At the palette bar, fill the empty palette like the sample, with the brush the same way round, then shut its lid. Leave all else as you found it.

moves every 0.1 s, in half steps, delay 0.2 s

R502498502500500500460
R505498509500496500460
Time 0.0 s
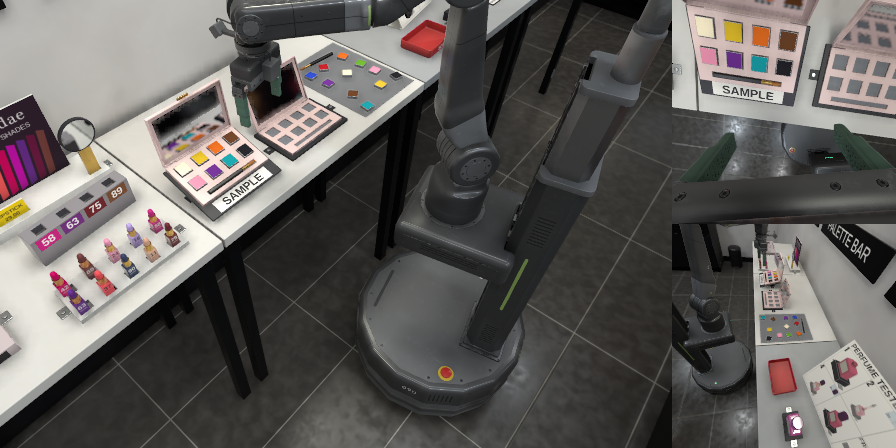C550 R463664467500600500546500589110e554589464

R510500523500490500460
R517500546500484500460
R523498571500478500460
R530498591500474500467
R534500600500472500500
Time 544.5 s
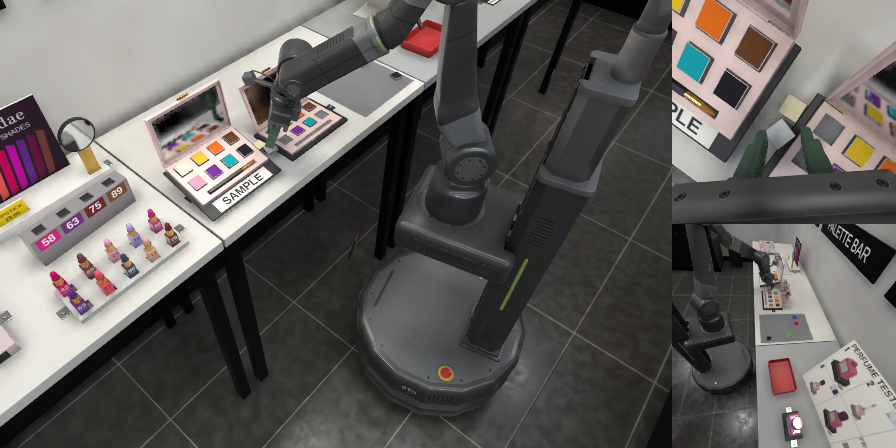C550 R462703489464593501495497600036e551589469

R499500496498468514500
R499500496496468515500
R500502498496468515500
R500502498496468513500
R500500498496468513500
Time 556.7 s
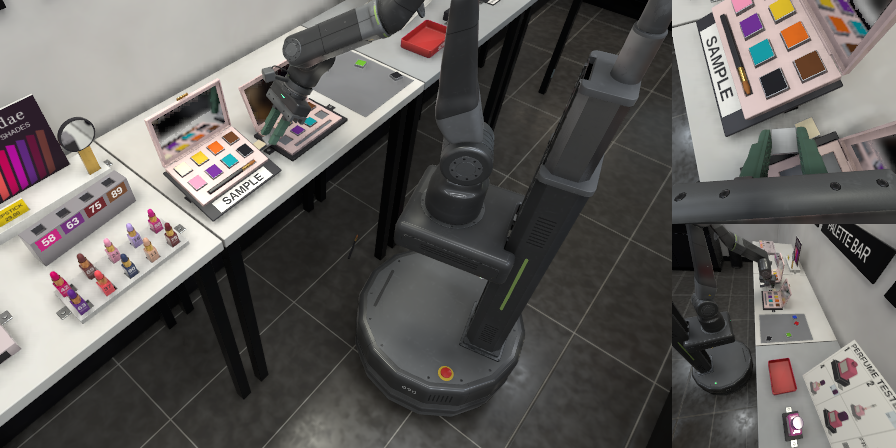C550 R461701487450582473446495584028e553589474

R545488528516496475500
R557488540518494473500
R562490549520494471500
R563494555520494471500
R563496557520494471500
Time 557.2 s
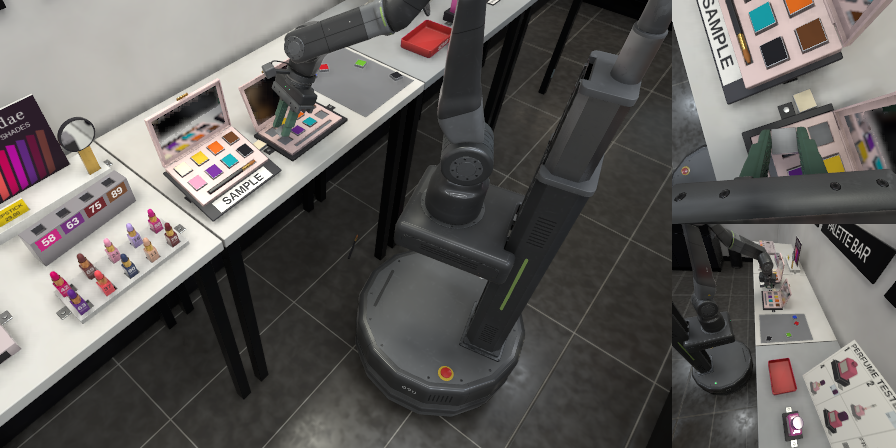C550 R472698495469594483441495581028e558588473

R562498561520494473500
R562500561522494472500
R562500561522494472500
R560500562522494472500
R560500562522494472500
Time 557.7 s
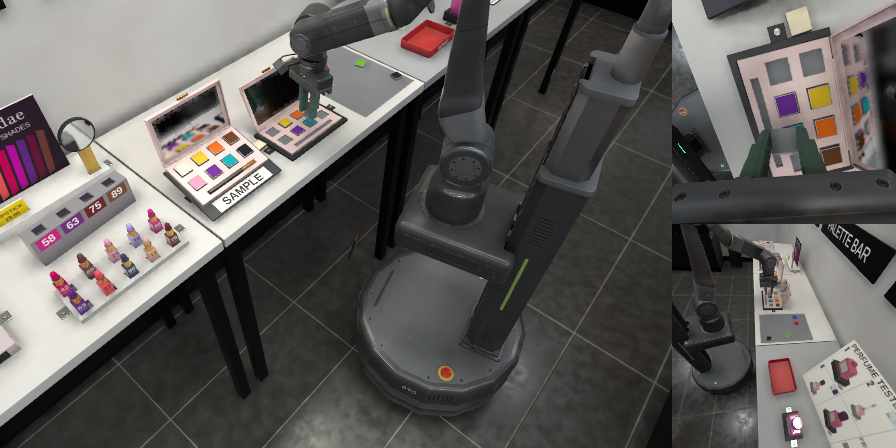C550 R488698511495600500436496576028e559588474

R562502559522494472500
R562502559522494472500
R560502560522494474500
R557504558522494474500
R555504554524494474500
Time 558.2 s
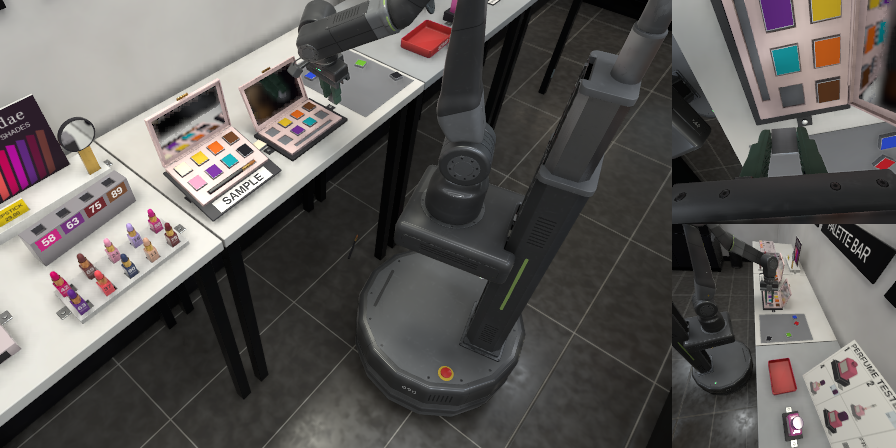C550 R504698527519596520431498572028e557588476

R550508549524494474500
R545512544524494474500
R538520537525494476500
R531524528525494476500
R521526519519494481500
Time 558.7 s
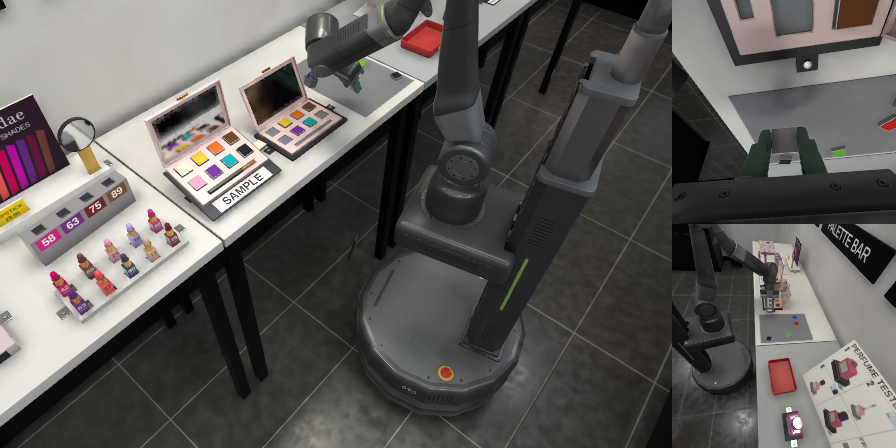C550 R517700541538583541427500568028e550590480

R514528512514496486500
R507526507
R504522501504500497500
R502516500
R502512500500500500509
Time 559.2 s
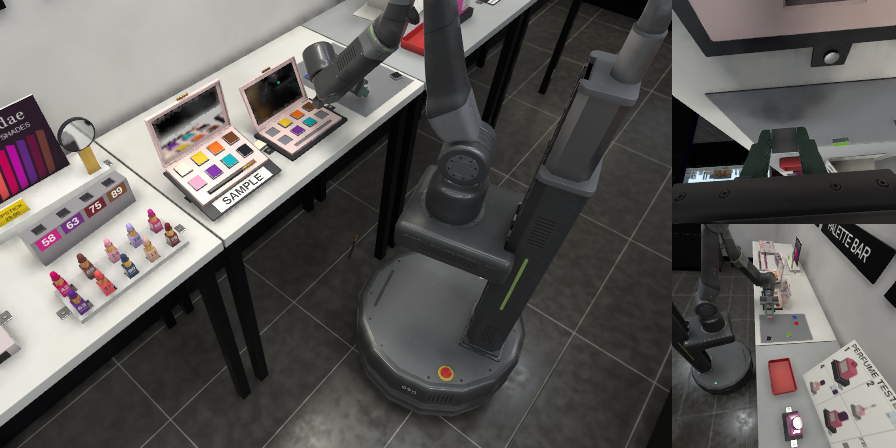C550 R521707545547571553425500566028e540594483

hold
hold
hold
hold
hold
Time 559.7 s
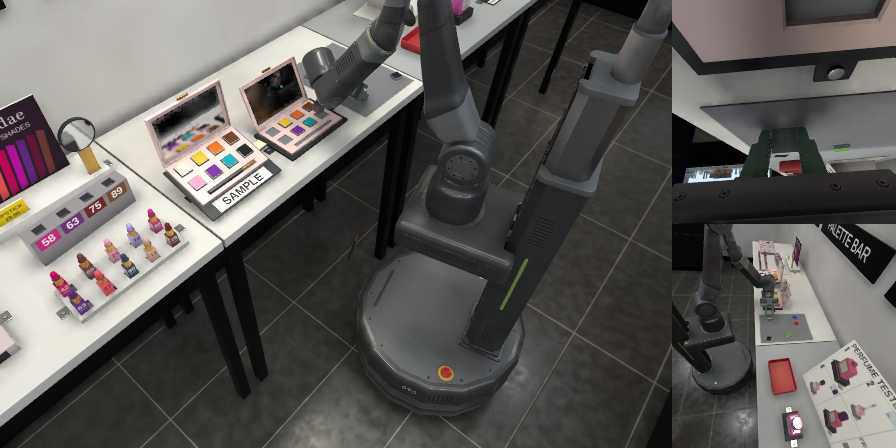C550 R521709545547570553425500566037e539595484

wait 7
R500498500495500507500
R500498500488500512500
R502496500478500517500
R502496500473500522500
R502496500472500527500
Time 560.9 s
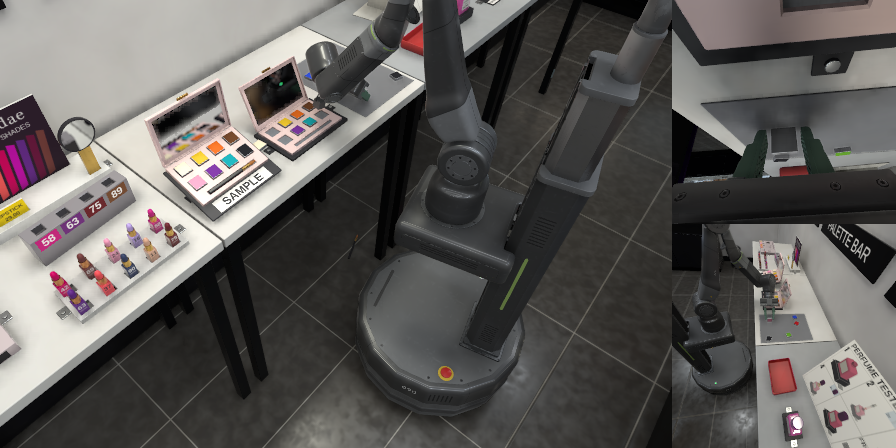C550 R521709545541578547425500566037e544593484

R502496500472500527500
R502496502472500527500
R502496502472500527500
R504498501471500525500
R502498502471500525500
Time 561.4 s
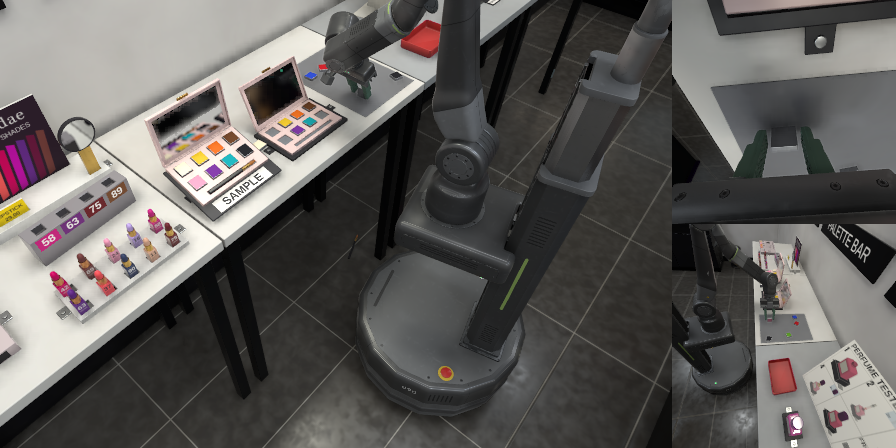C550 R521708545520595523425500566037e556589483

R502498500471500525500
R502498500471500525500
R502500502471500525500
R502500502469500525500
R502500502469500525500
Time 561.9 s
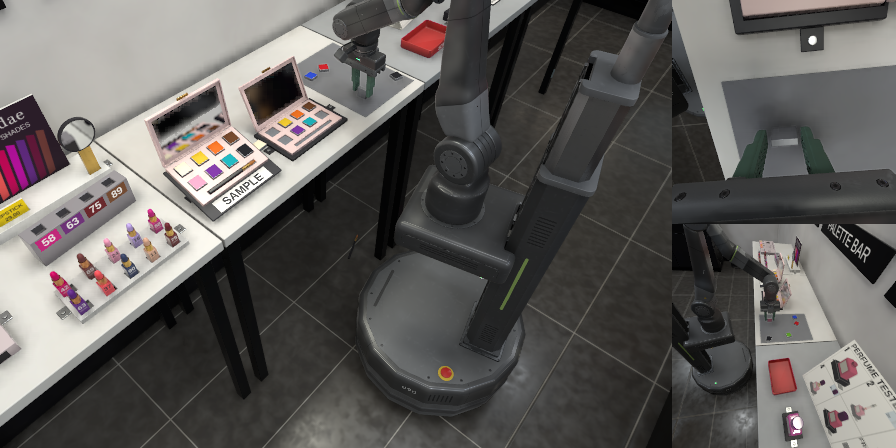C550 R522708546497600497425500566037e560589487

R502500502472500527500
R502500500471500525500
R502500500471500525500
R502502500471500525500
R502502500472500527500
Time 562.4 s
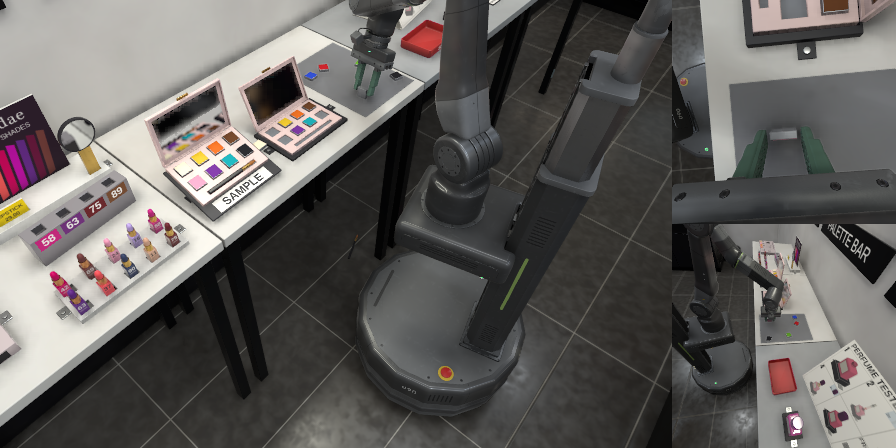C550 R522708546475592471425500566037e560592498

R502502500472500527500
R502502500471500525500
R502502500477500520500
R502502500484500515500
R501500496491500507500
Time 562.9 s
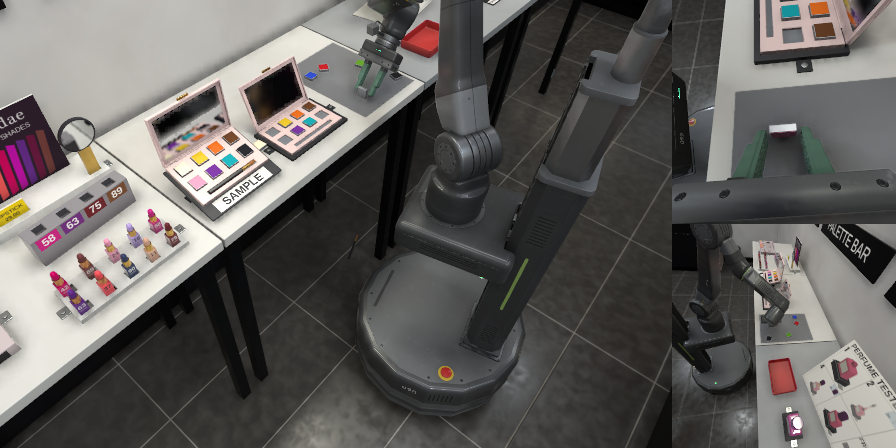C550 R523709547457576451425500566037e561596510

hold
hold
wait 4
R497500496
hold
hold
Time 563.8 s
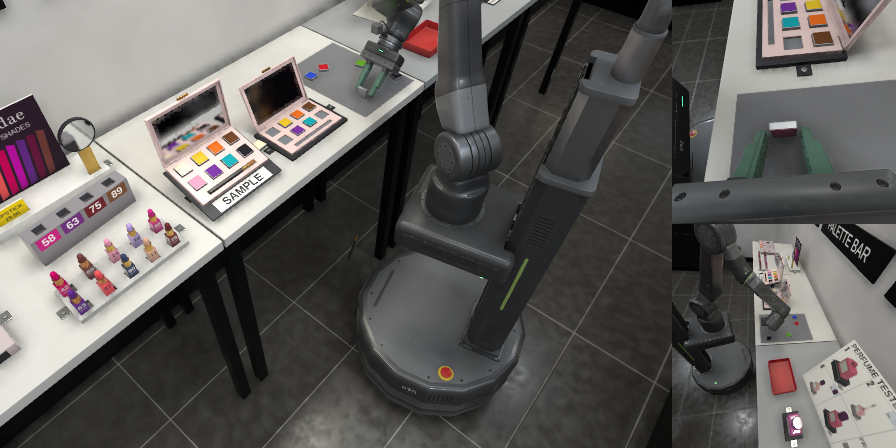C550 R523709547453571447425500566037e561598515

R502498498
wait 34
R500498498500500500489
hold
hold
R500500498
hold
hold
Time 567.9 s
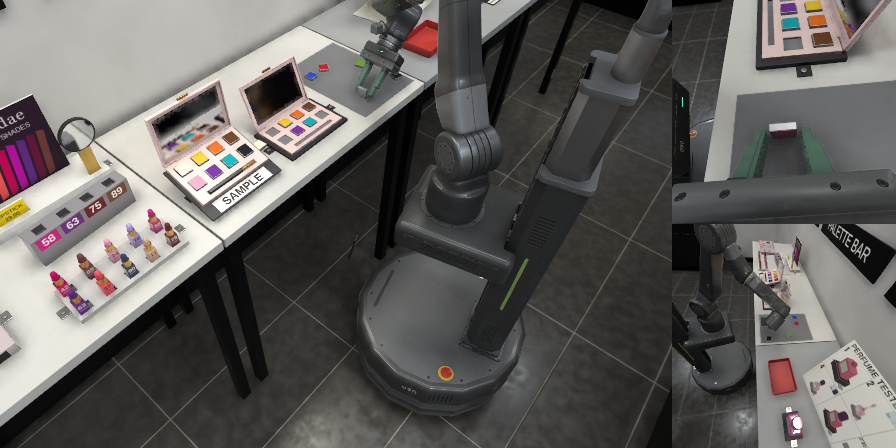C550 R523709547453571447425500566028e561598515

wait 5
R500496498
R500492498
R500490498507500495500
R502490498512500488500
R502492498519498481500
R502494500527500478500
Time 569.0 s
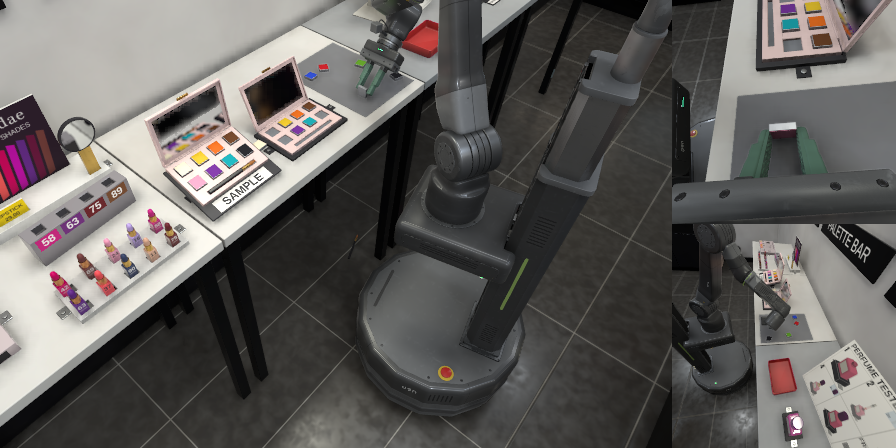C550 R522708547455573449425500566028e561597512

R500496498531500475500
R500496498531500475500
R500498498529500475500
R502498498529500475500
R502498500528500473500
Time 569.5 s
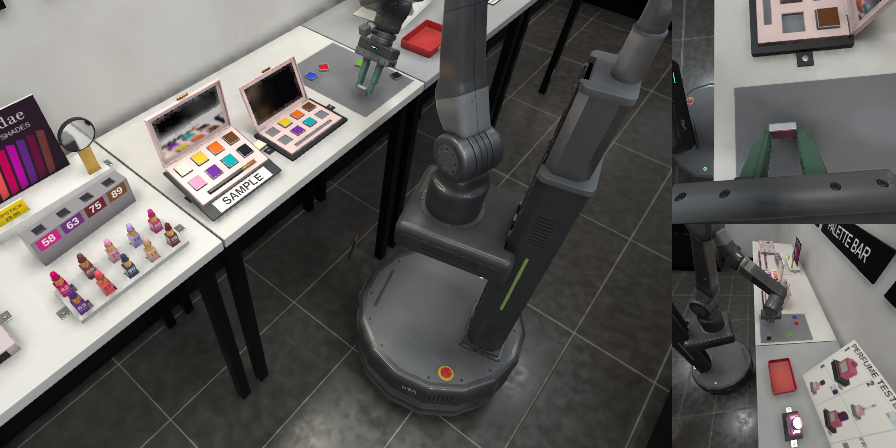C550 R523707547473591469425500566028e561591497

R502498500528500473500
R500500498531500475500
R500500498531500475500
R500498498529500475500
R500500500529500475500
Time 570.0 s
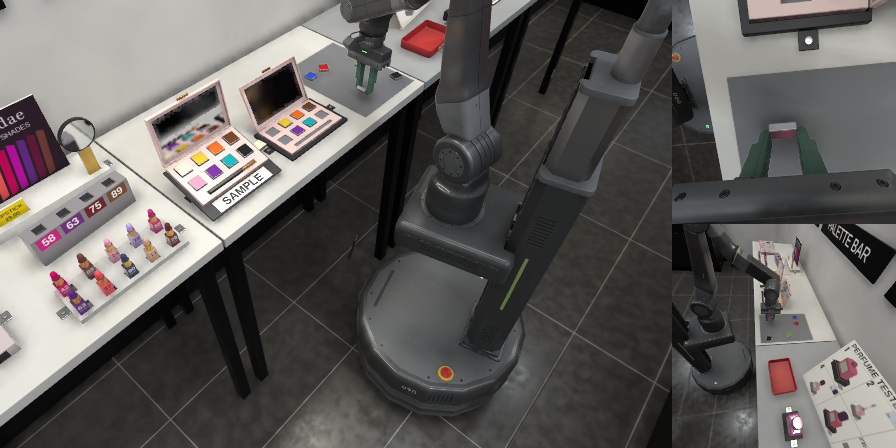C550 R523707547496600495425500566028e561589487

R500500498529500475500
R500500498531500475500
R502502498530500473500
R502502498528500473500
R500502500529500475500
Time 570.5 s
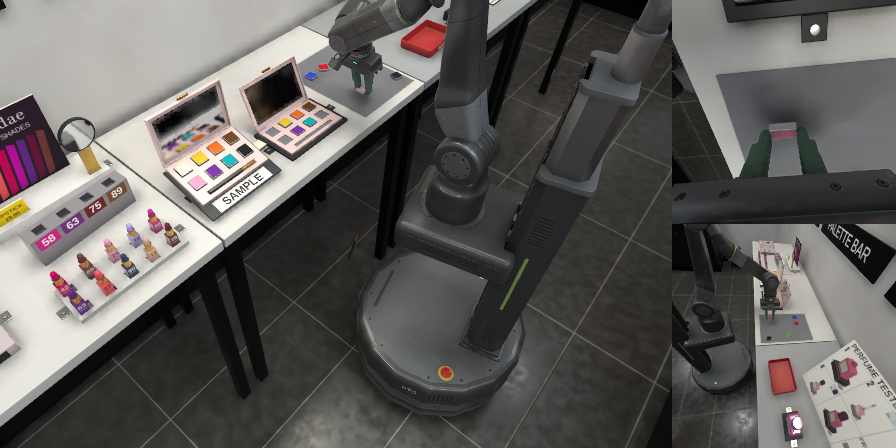C550 R523707547519596522425500566028e556589483

R500502500529500475500
R500502498529500475500
R500502498529500475500
R502504498523500480500
R500506500516500485500
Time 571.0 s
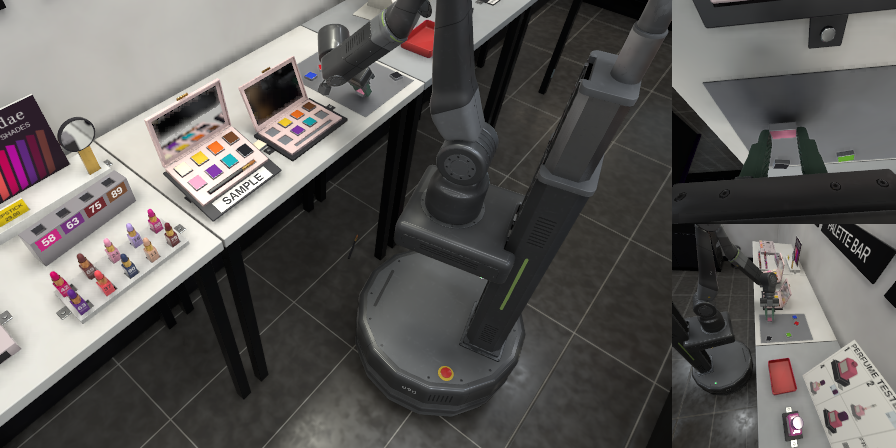C550 R522707546538582543425500566028e548591484

R502506500509500493500
R502506500
R504504499
R502504500498500500509
hold
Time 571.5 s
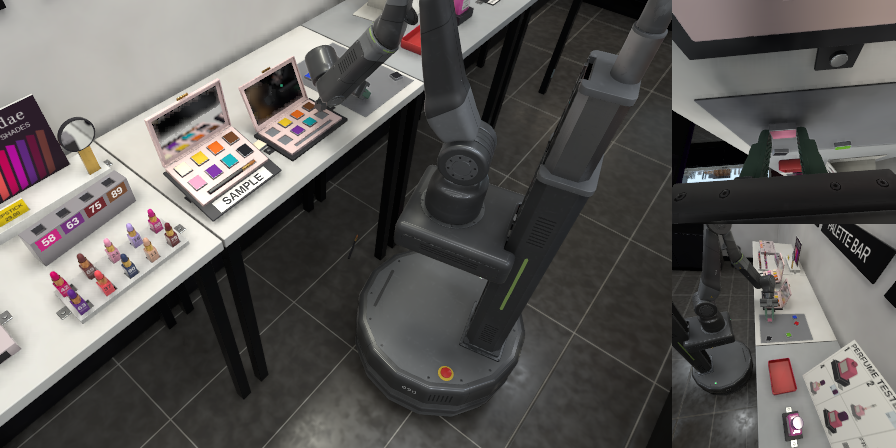C550 R522709546546570554424500566028e540595485

hold
hold
hold
hold
hold
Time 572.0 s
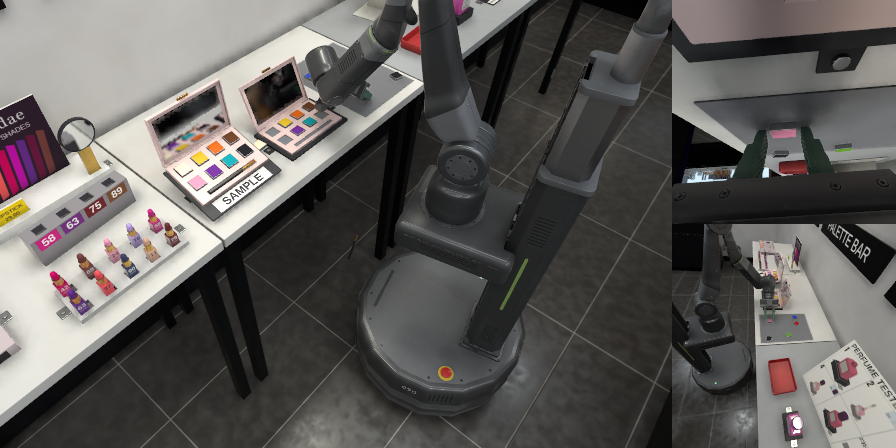C550 R522709546546571553424500566037e539595485

hold
hold
hold
R502500500
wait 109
R502484500502500500497
R497466496500500502500
R479454479495500505500
R455452458489500510500
R434466439482498515500
R424486429475498520500
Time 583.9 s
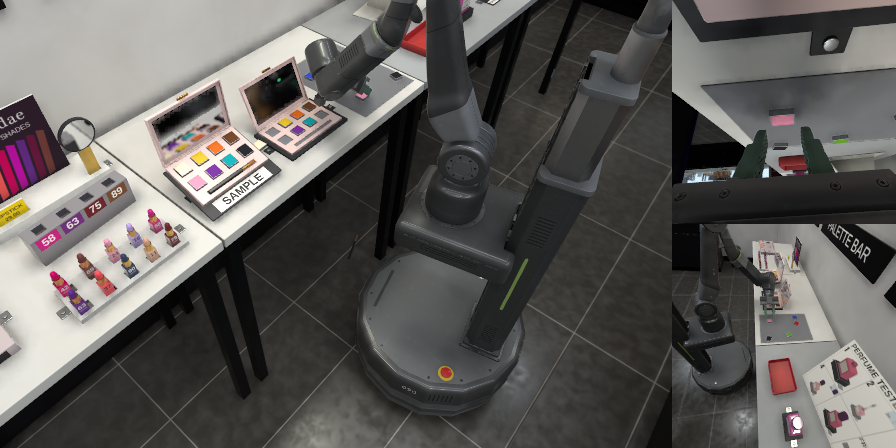C550 R519702544545573552424500565034e546592480

R419496423473498522500
R418498424473498522500
R418500424471498525500
R416500424471498525500
R418500424471498523500
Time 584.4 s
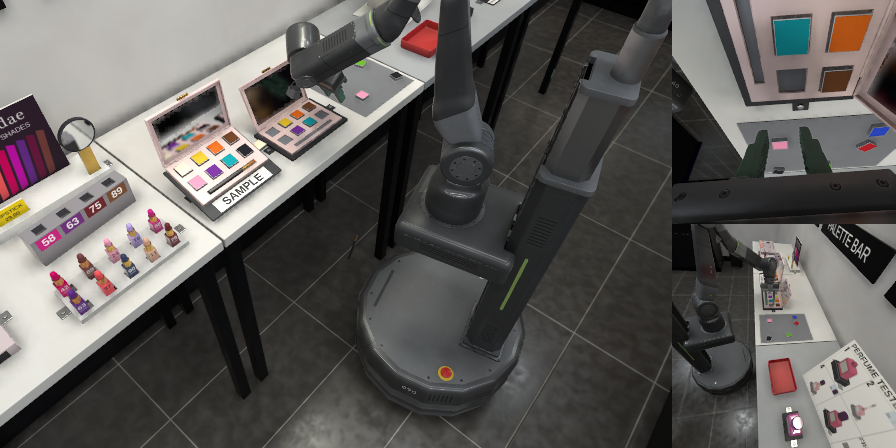C550 R498699524528590534423500564034e548591475

R416500424471498523500
R414502426471498523500
R412506430473498522500
R412514439477498520500
R413520449482498515500
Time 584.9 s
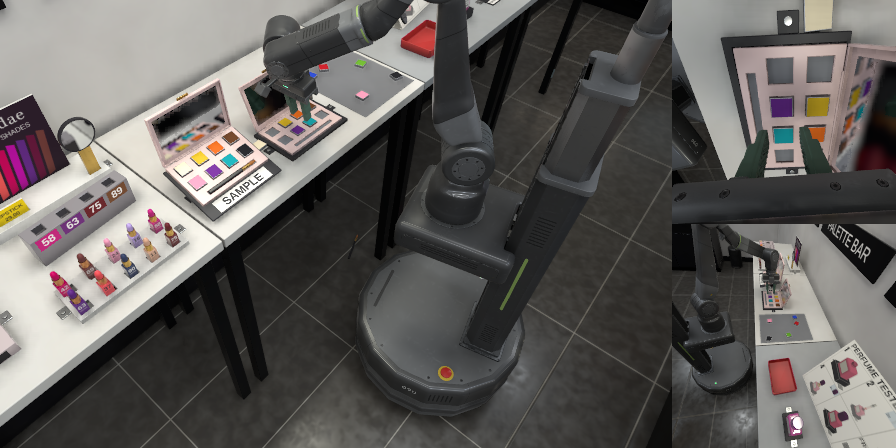C550 R476699504509599510422500562034e544592472

R424524463
R437522473
R457516482
R474510490
R489504496
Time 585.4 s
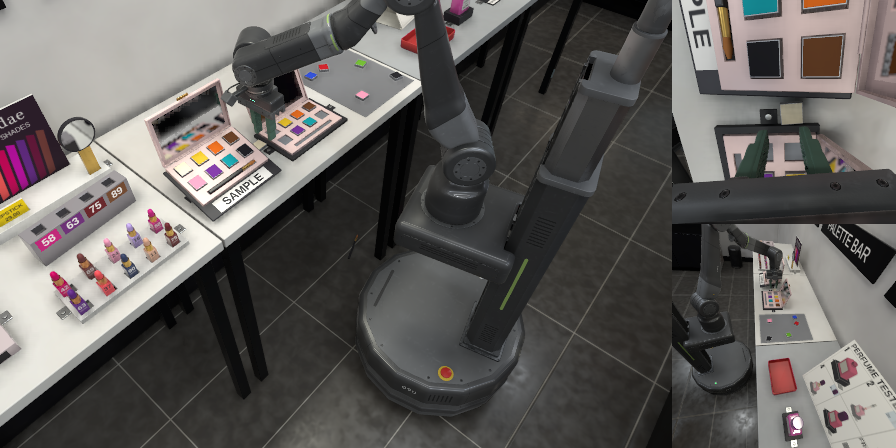C550 R456704493501600500421500561034e531597471

hold
hold
hold
hold
hold
hold
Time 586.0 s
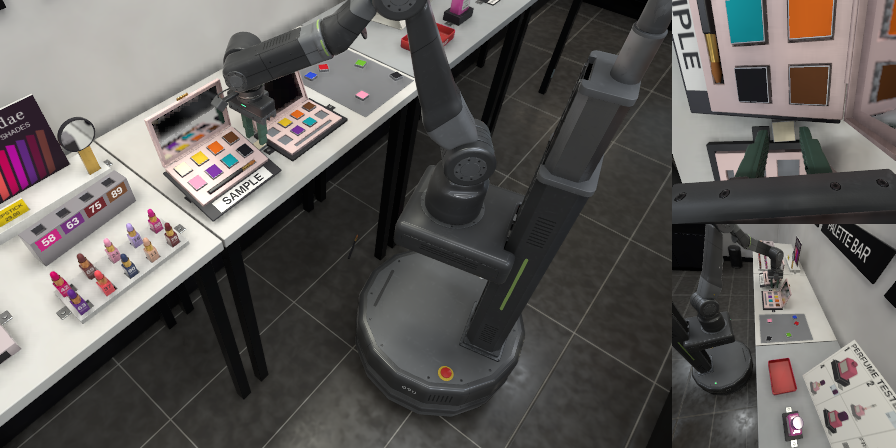C550 R453705492500600500421500561034e529598471

R504498501
hold
R502498502
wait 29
R502508500
R504518499
R502522500
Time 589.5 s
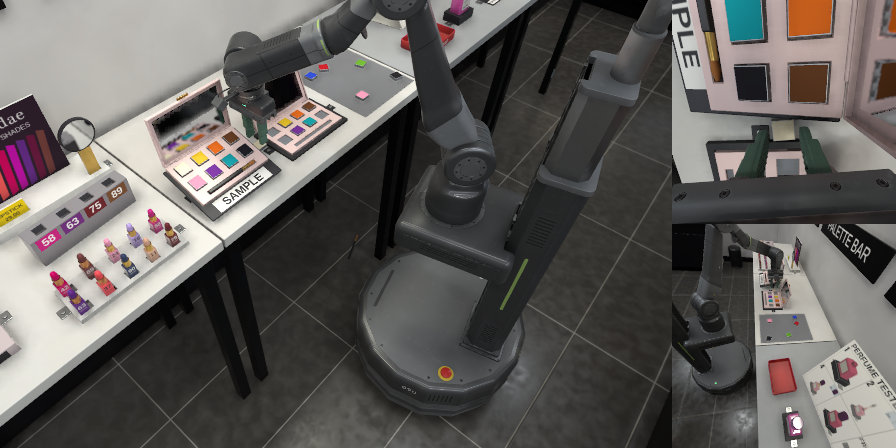C550 R453705492500600500421500561034e529598471

R502518500
R502514500
R504508499
hold
hold
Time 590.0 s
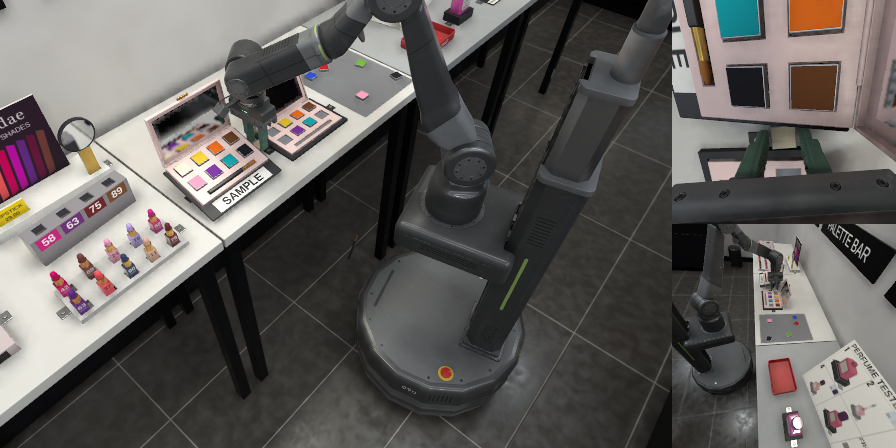C550 R453710492500600500421500561034e527599471

R502498502498500500492
hold
hold
hold
hold
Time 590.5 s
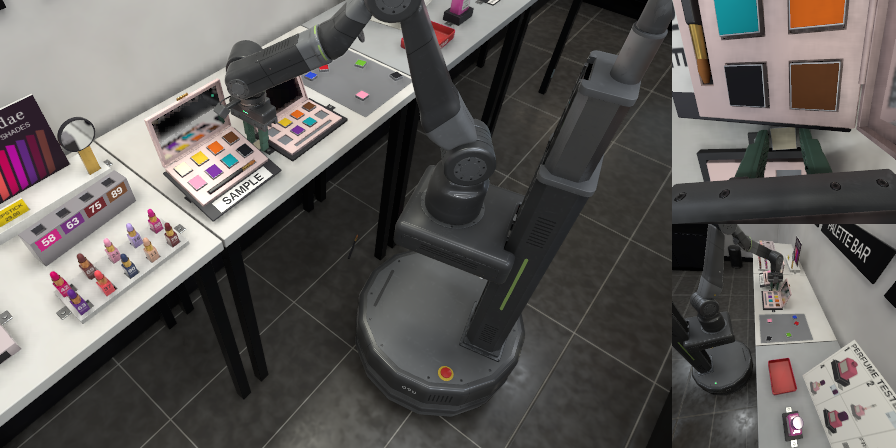C550 R453711492500600499421501561034e527599472

hold
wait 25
R502488500
R502474500
R509464503
R519460507502502500500
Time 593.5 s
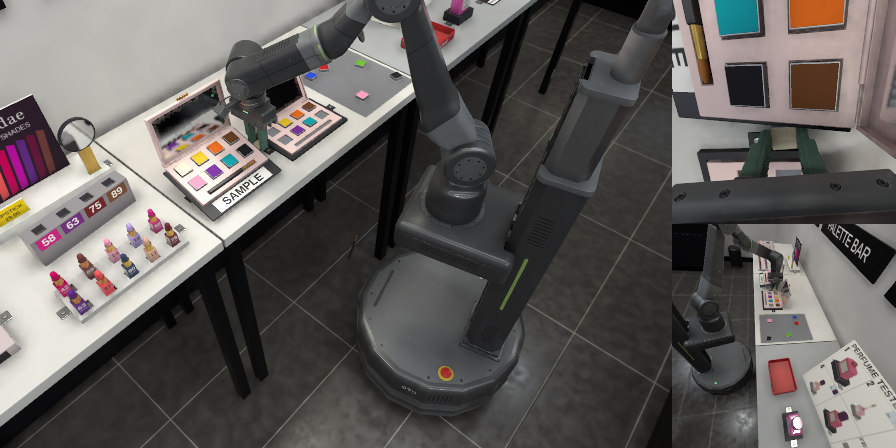C550 R453709492500600499421501561028e528599472

R533468515502508502500
R541480520500516500500
R531492516500524500500
R513498508500532500500
R505498503500536500500
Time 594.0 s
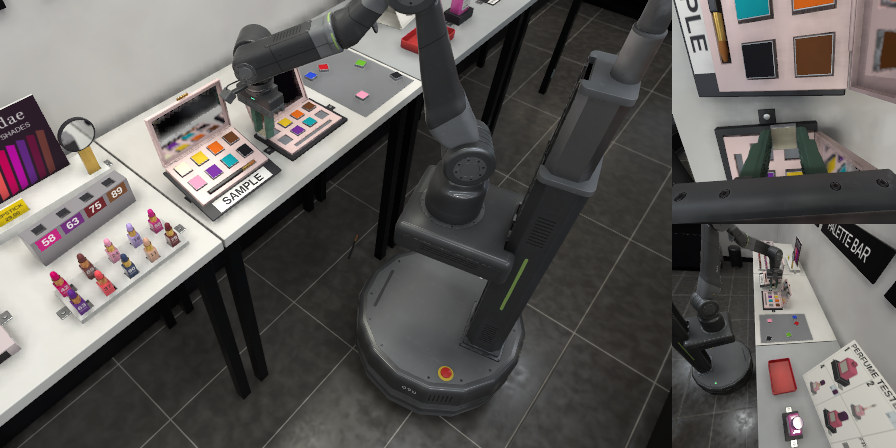C550 R460702496500600500426500567028e536595472

R505498505500538500500
R507500507500536500500
R507500507500536500500
R507500509500536500500
R508500511500536500500
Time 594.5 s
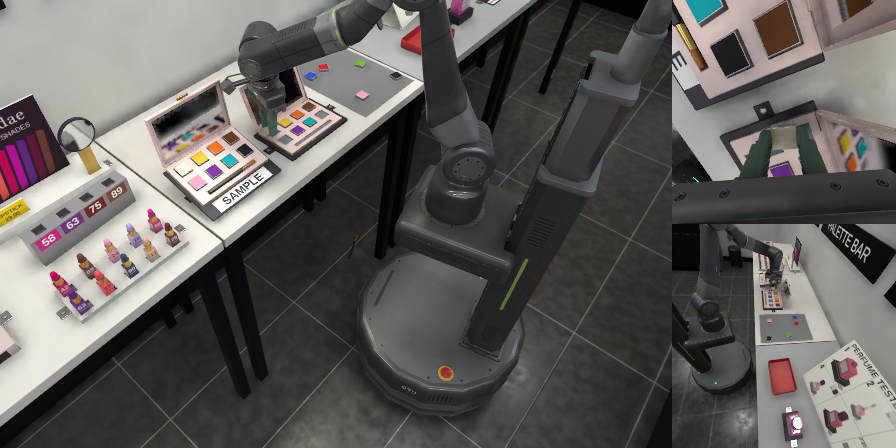C550 R461702497500600500452500588028e536595473

R506502511500536500500
R506502511500536500500
R504502512500536500500
R502502512500536500500
R500502510500536500500
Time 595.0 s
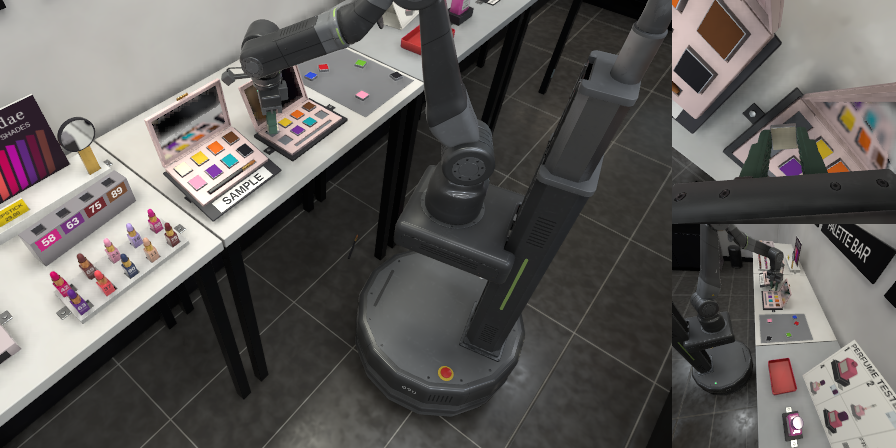C550 R463702500500600500484500599028e536595474

R499502508500536500500
R501502508500536502500
R501502506500536502500
R499500506500536500500
R499500506500536500500
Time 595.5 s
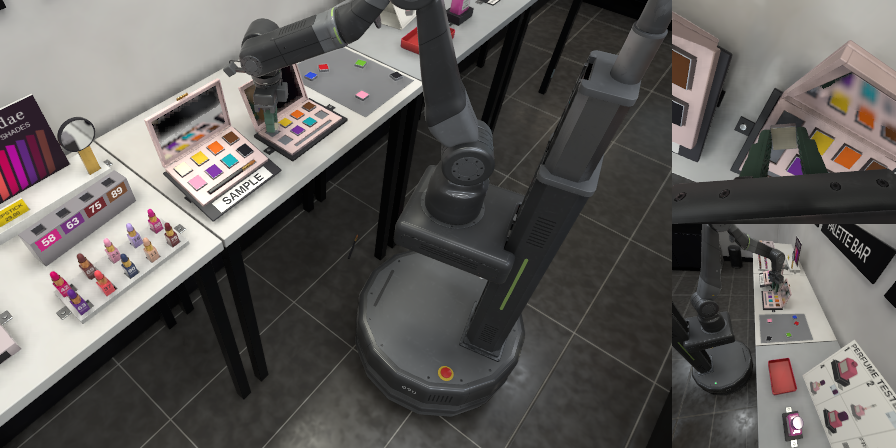C550 R462704503500600500518500598028e535595475

R499500504500538500500
R501500504500538500500
R500500502500536500500
R500500502500534500500
R502500502500528500500
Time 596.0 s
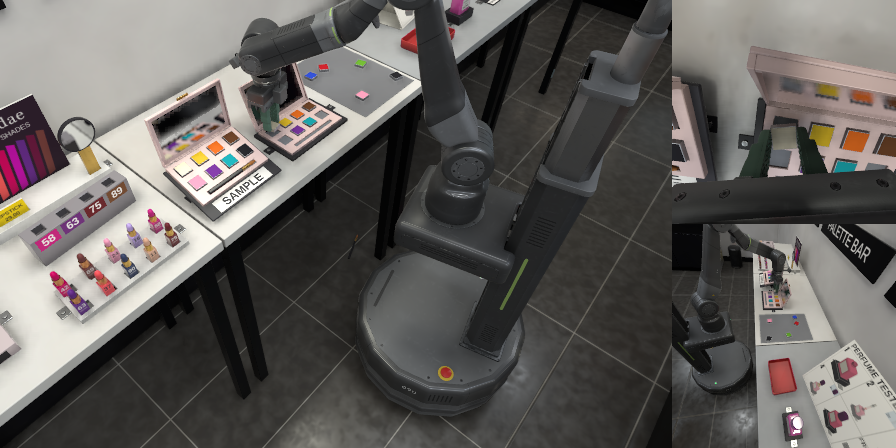C550 R462704504500600500550500586028e534596476

R502500502500520500500
R502498500500510500500
hold
hold
hold
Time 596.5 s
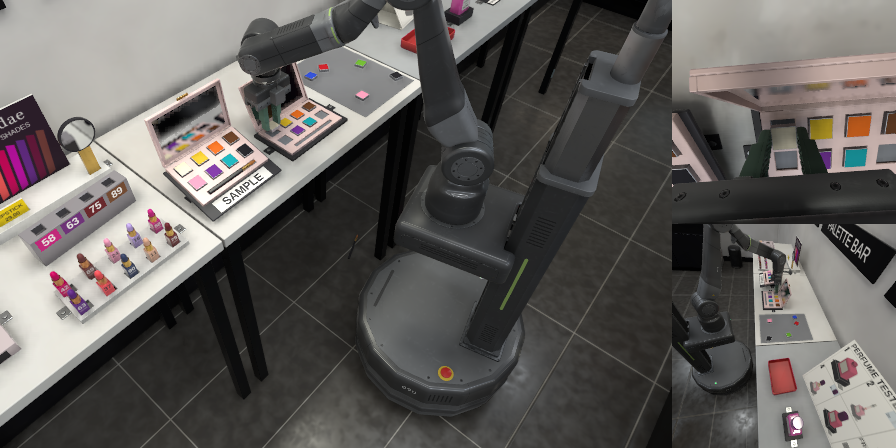C550 R461704504500600500566500575028e534596476

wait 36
R502506500500502502500
R502514500
R502514500
R502508500
R502504500
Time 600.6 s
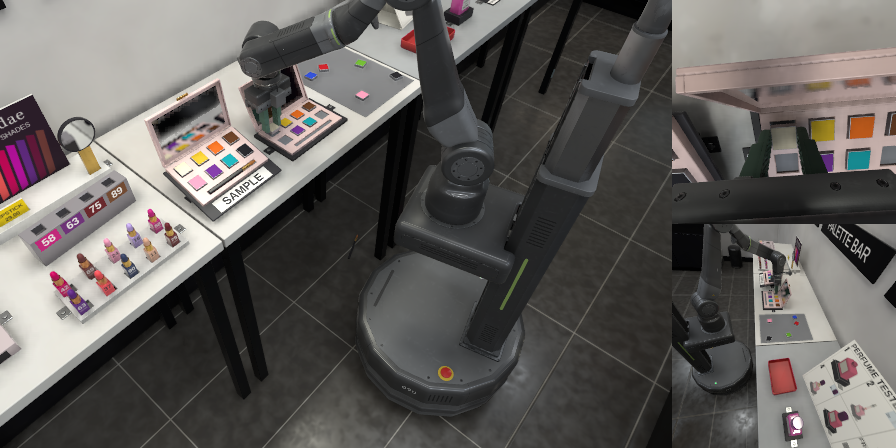C550 R461706504500600500566500575028e533596476

hold
hold
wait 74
R502504500
R502510500500500502507
hold
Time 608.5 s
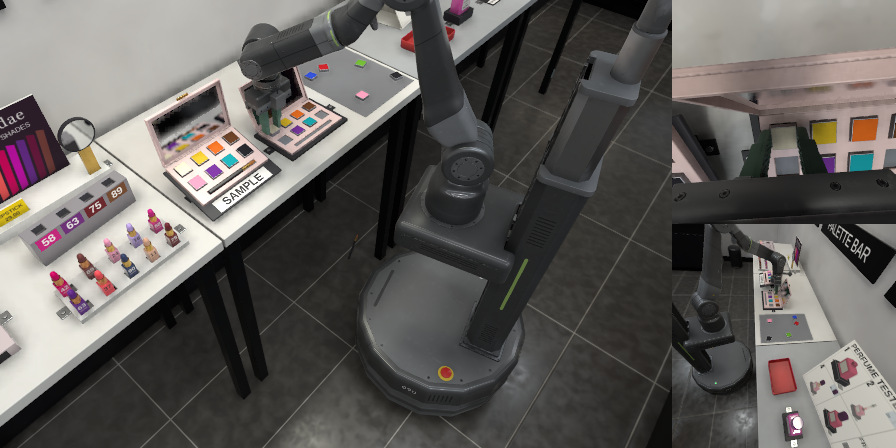C550 R461707504499600500566500575028e533596476

hold
hold
hold
hold
hold
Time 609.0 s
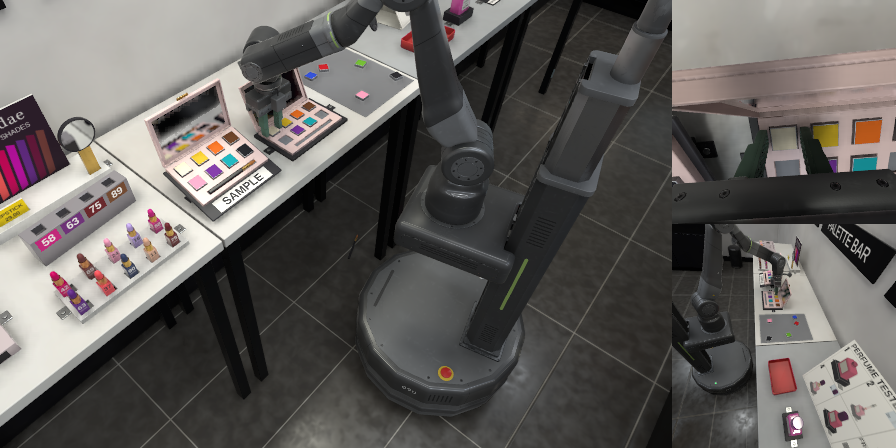C550 R461709504499600500566501575035e532597476

hold
hold
hold
hold
hold
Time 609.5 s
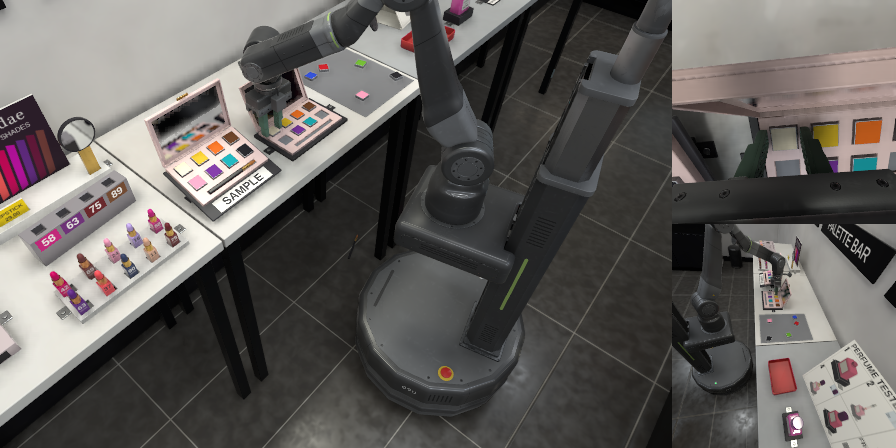C550 R461709504499600500566501575035e532597476

hold
hold
hold
hold
hold
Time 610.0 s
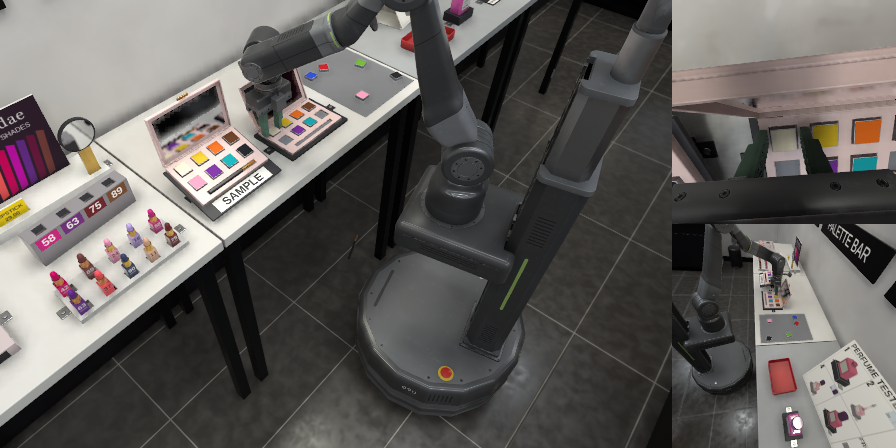C550 R461709504499600500566501575035e532597476

hold
hold
hold
hold
hold
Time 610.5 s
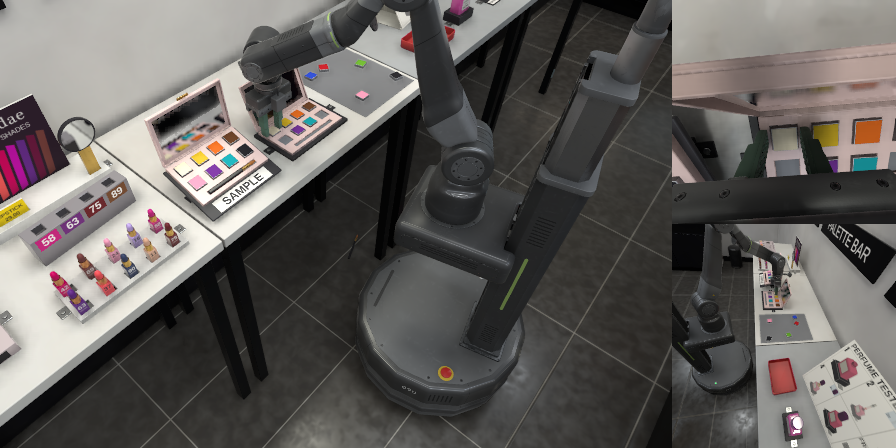C550 R461709504499600500566501575035e532597476

hold
hold
hold
hold
hold
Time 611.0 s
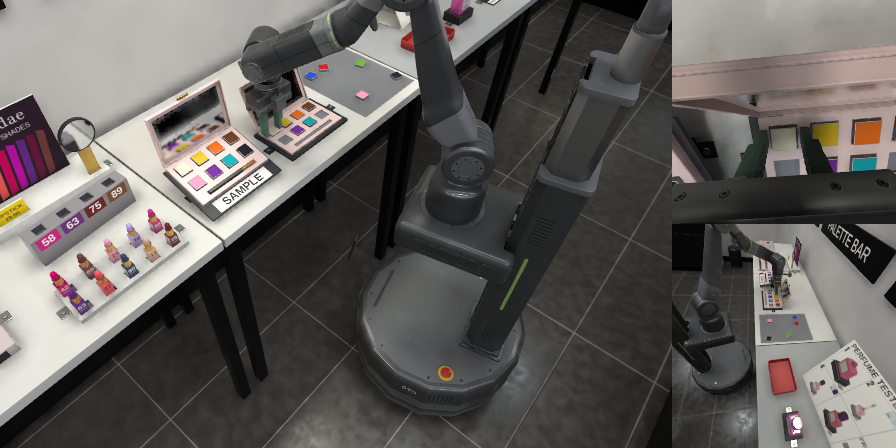C550 R461708504499600500566501575035e533597476

hold
hold
hold
hold
hold
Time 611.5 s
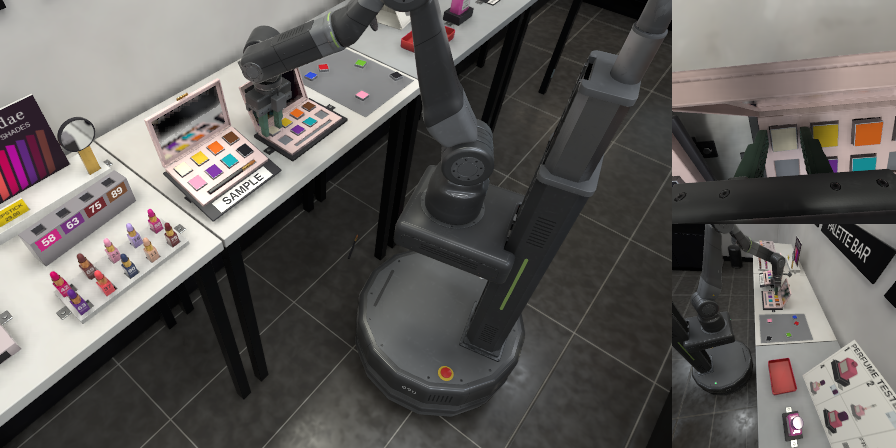C550 R461708504499600500566501575035e533597476

hold
hold
hold
hold
hold
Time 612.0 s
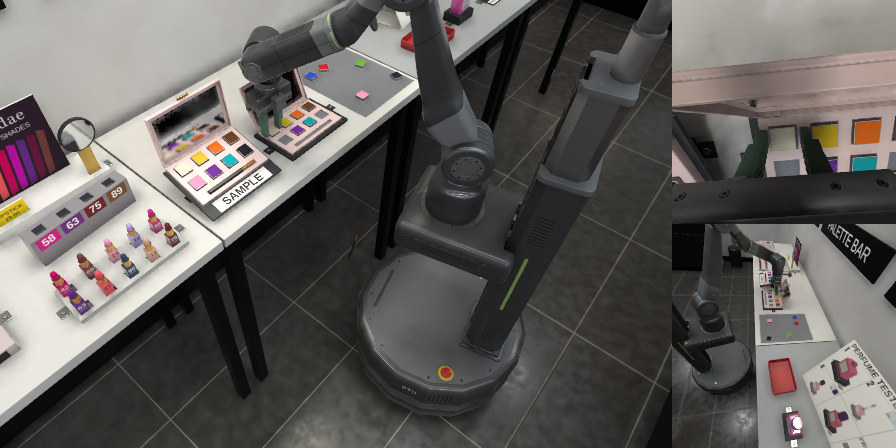C550 R461709504499600500566501575035e532597476

hold
hold
hold
hold
hold
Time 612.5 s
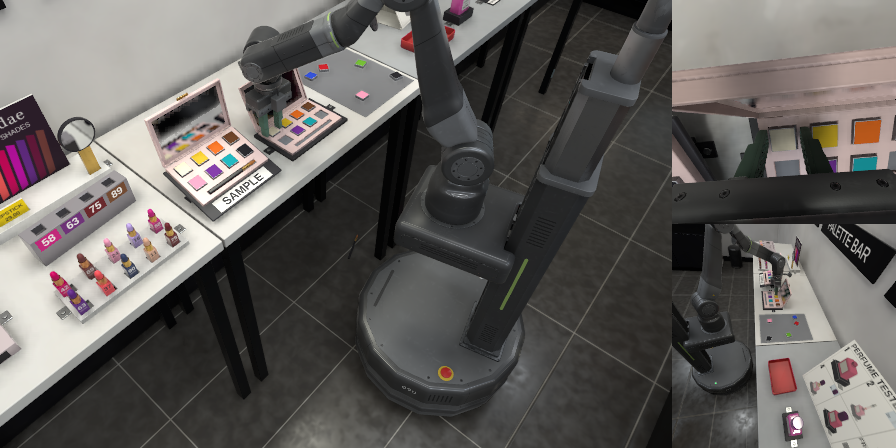C550 R461709504499600500566501575035e532597476

hold
hold
hold
hold
hold
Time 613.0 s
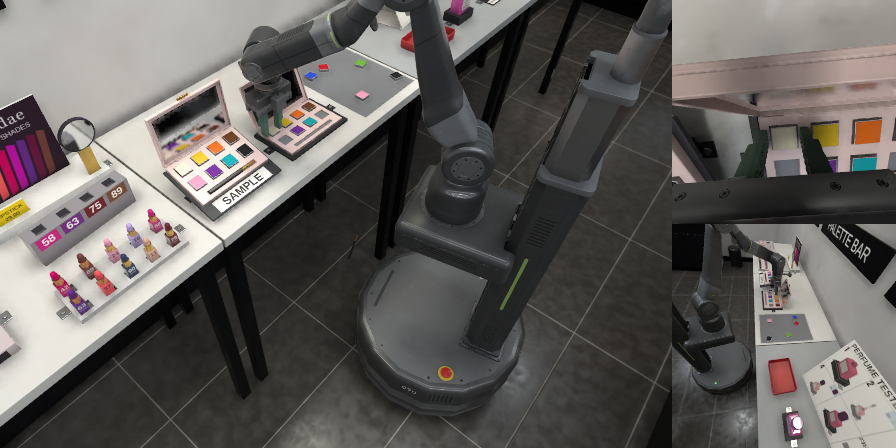C550 R461709504499600500566501575035e532597476

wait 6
R502484500
R507468503
R527454516
R552452533500500498506
R574464549
R586484560
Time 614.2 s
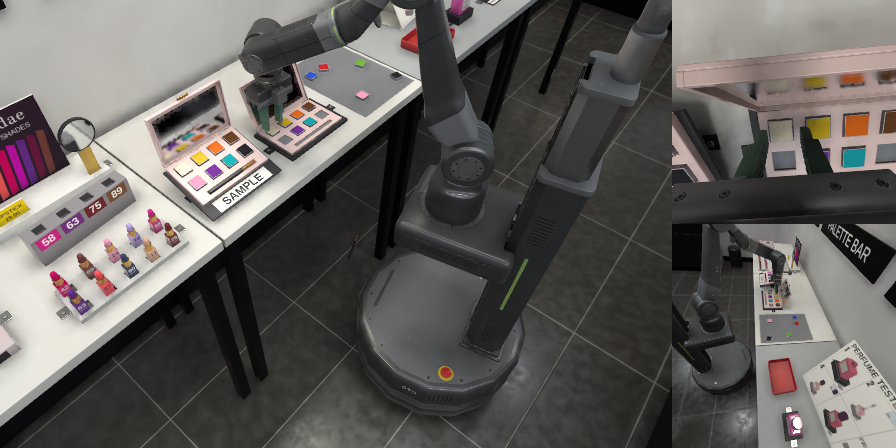C550 R465702506499600500566501575035e540593476

R595494562
R595498562
R595500562
R593500563
R593498563
